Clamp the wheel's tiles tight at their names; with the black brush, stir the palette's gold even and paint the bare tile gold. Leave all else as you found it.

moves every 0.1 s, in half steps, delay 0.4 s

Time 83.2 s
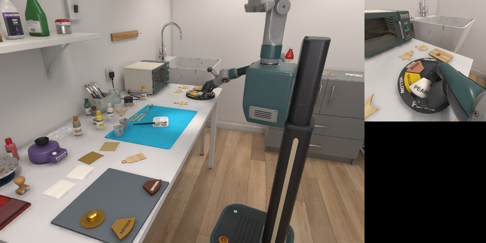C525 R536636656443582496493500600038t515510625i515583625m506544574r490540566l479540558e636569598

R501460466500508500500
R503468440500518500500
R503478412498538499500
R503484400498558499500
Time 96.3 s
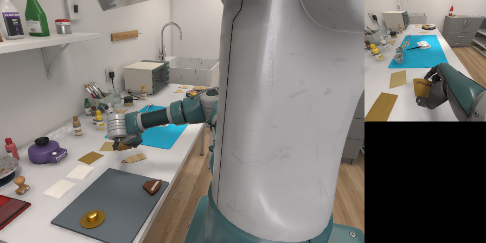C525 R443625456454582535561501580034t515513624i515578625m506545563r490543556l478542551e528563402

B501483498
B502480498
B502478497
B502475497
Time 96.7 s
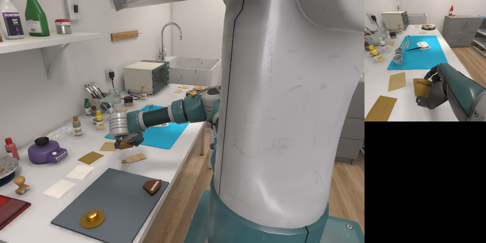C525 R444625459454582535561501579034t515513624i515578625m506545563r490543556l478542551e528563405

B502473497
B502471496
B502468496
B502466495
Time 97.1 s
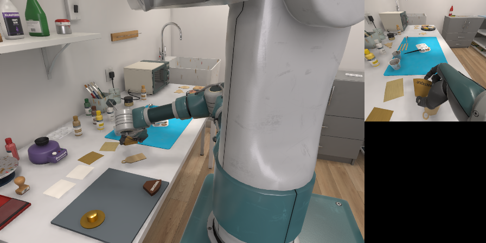C525 R447626469454582535561501579034t515513624i515578625m506545563r490543556l478542551e532563415

B503463495
B503461495
B503459495
B503458495
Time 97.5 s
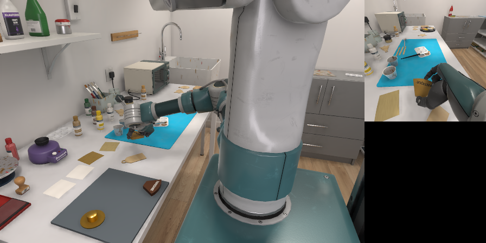C525 R453625482455582536562501578034t515513624i515578625m506545563r490543556l478542551e537563428

R502496497 B503456495
B504454494
B504453494
B504452494
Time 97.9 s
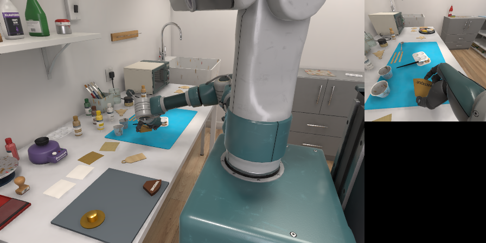C525 R460626500455582536564501577034t515513624i515578625m506545563r490543556l478542551e544563445

B503450494
B503449493
B503448493
B504447493
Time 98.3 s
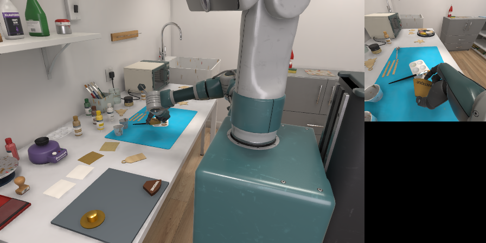C525 R468625520456582537565501576034t515513624i515578625m506545563r490543556l478542551e551563464

B504446494
B504446493
B504446493
B504446493
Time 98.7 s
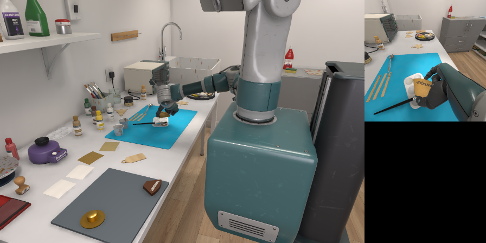C525 R479625542456582538566501575034t515513624i515578625m506545563r490543556l478542551e560563484

B504445493
B504445493
B504446493
B504446494
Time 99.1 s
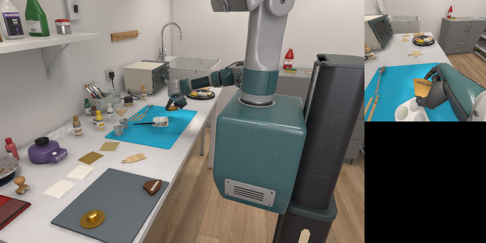C525 R489625566457582539568501574034t515513624i515578625m506545563r490543556l478542551e570563506

B504447493
B504447493
B504448493
B503449494
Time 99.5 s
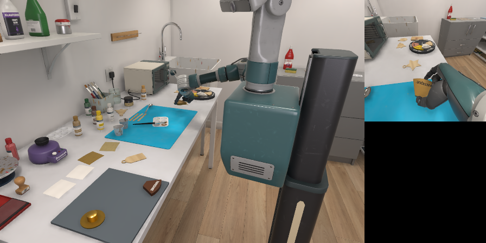C525 R501625589458582540569501572034t515513624i515578625m506545563r490543556l478542551e580563528

B503451494
B503452494
B504453494
B504454494
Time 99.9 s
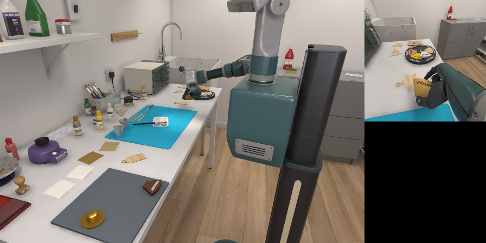C525 R512625611459582540571501571034t515513624i515578625m506545563r490543556l478542551e591563548

B503456495
B503458495
B503460495
B503462495
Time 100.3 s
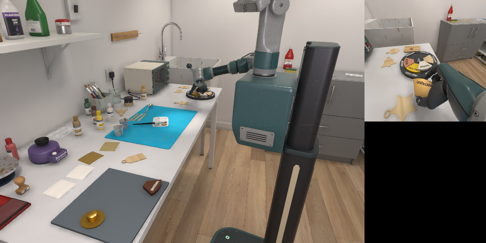C525 R523625631459582541572501569034t515513624i515578625m506545563r490543556l478542551e600563567

B503464495
Rt502511499 B502466496
B502468496
B502470496
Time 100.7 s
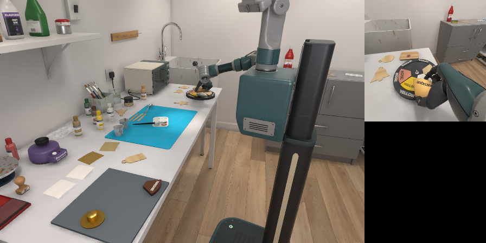C525 R533625648460582542573501568034t515513624i515578625m506545563r490543556l478542551e609563582

B502473496
B502476497
B502479498
B502481498
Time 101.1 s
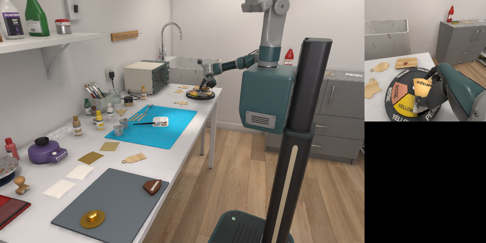C525 R541625662461582542574501567034t516513624i515578625m506545563r490543556l478542551e616563595

B501484498
B501486498
B501489498
B501492499
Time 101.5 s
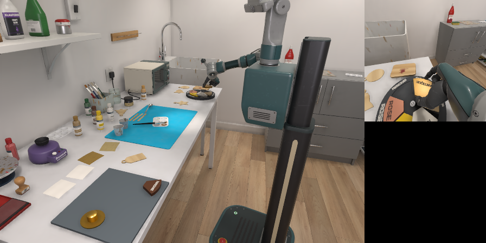C525 R547625672461582543574501567034t516513624i515578625m506545563r490543556l478542551e620563603

B500496500
Rt500511499i501489498
hold
hold
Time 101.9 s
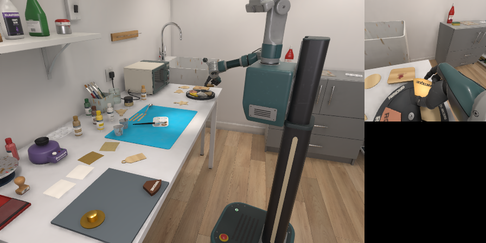C525 R550625677461582543575501566034t516513624i515578625m506545563r490543556l478542551e623563608

hold
R487516498500498500500
R474530495501496498500
R475536496
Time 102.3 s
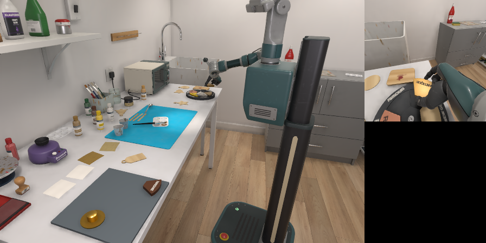C525 R550625677461582543575501566034t516513624i515577625m506545563r490543556l478542551e623563608

R485532496
R495518496t499510499
R500504497
hold
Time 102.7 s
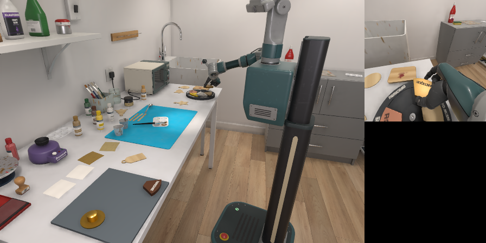C525 R547629677461582542574500567034t516513624i515577625m506545563r490543556l478542551e620563608

hold
hold
R502502497
R504506498
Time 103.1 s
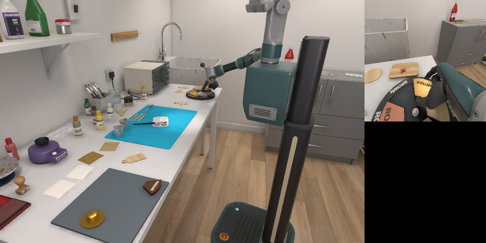C525 R545633677461582543574500568034t515512624i515577625m506545563r490543556l478542551e617564609

R504506498
R501504498
R500502497
R500502497e499512502
hold
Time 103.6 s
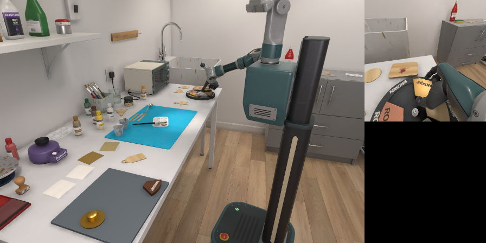C525 R546635677461582542574500568034t515512624i515577625m506545563r490543556l478542551e617564609

hold
hold
hold
Rt501508499i500492499
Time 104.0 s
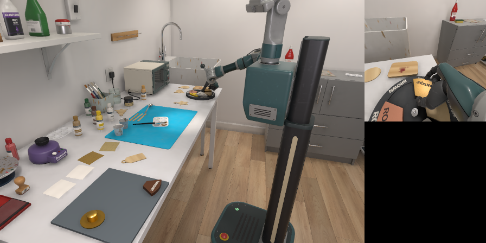C525 R546636677461582542574500568034t515512624i515577625m506545563r490543556l478542551e617566609

Rt500503500i500497500
Rt500499500i500501500
Rt500499500i501501500
Rt500498500i500502500
Rt500498500i500502500
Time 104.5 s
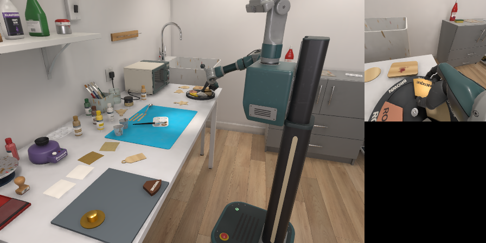C525 R546636677461582542574500568034t515512624i515577625m506545563r490543556l478542551e617566609

Rt500498500i500502500
Rt501500500i500503500m500499505r500498503l500499501
Rt500501500m500498507r500498506l501498505
R499498494m500498508r500498506l501498504
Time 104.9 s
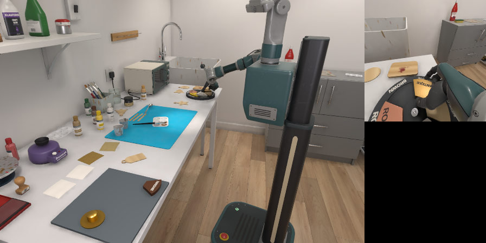C525 R546636677461582542574500568038t515510624i515580625m506545563r490543556l478542551e617566609

R498498493t500501500m500500506r500500503l501499506
R493498490m500501504r500500502
R491500488r500500502l500499504
R492500491r500500502l500500502
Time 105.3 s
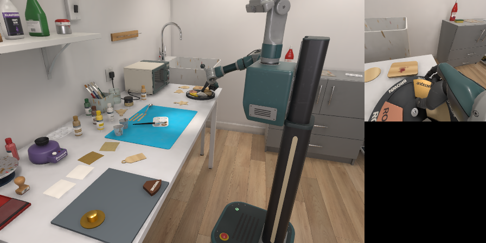C525 R546636677461582542574500568038t515510624i515583625m506543570r490540561l478540555e617566609

R495498494m500500501r500500502
Rr500500502
R500496497
R503490500
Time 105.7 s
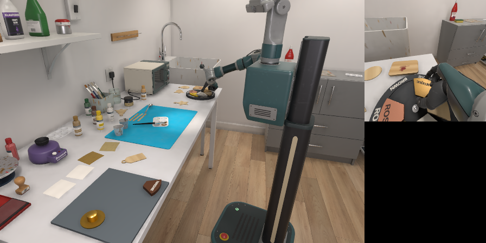C525 R544636676461582542574500568038t515510624i515583625m506544573r490540564l478539559e616566609

R504482501
R507468500
R505458496498498499500
R506460479500488500500
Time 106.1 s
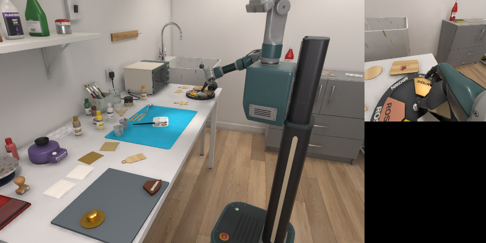C525 R544636675461582542574500568038t515510624i515583625m506544574r490540566l478539560e616566609

R504470458500474500500
R507482450500456500500
R507492450500442500500
R508500453502436501500
